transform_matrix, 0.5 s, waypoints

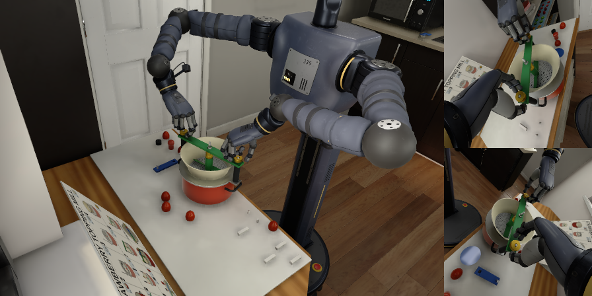R 436 -176 203, 0 0 -100, -16 99 0, 35, tips 15 22 124, 24 72 126, 7 72 126, -10 40 66, -21 39 60. L 371 39 202, 0 1 -100, -73 69 0, 34, tips 15 -22 124, 24 -71 126, 6 -71 126, -10 -40 66, -22 -39 59. Camera 925 634 827, -51 -63 -59, -80 59 6
right matrix: -0.987 -0.163 0.003 0.436 -0.163 0.987 -0.002 -0.176 -0.003 -0.003 -1.000 0.203; gripper: 0.035; thumb: 0.015 0.022 0.124; index: 0.024 0.072 0.126; middle: 0.007 0.072 0.126; ring: -0.010 0.040 0.066; little: -0.021 0.039 0.060
left matrix: -0.685 -0.728 -0.001 0.371 -0.728 0.685 0.005 0.039 -0.003 0.004 -1.000 0.202; gripper: 0.034; thumb: 0.015 -0.022 0.124; index: 0.024 -0.071 0.126; middle: 0.006 -0.071 0.126; ring: -0.010 -0.040 0.066; little: -0.022 -0.039 0.059

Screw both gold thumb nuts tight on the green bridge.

right matrix: -0.498 -0.867 0.001 0.436 -0.867 0.498 -0.006 -0.177 0.005 -0.004 -1.000 0.203; middle: 0.007 0.071 0.126; little: -0.021 0.039 0.059
left matrix: 0.135 -0.991 0.004 0.372 -0.991 -0.135 0.004 0.037 -0.003 -0.004 -1.000 0.202; index: 0.024 -0.072 0.126; middle: 0.007 -0.072 0.126; little: -0.021 -0.039 0.059
